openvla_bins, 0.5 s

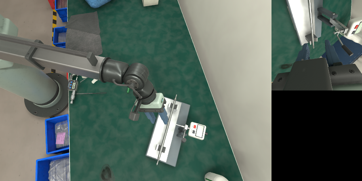R 91 112 606, 41 71 58, 85 -6 -53, 42. Camera 781, -2 -36 -93

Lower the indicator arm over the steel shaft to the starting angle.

157 125 80 80 83 155 114
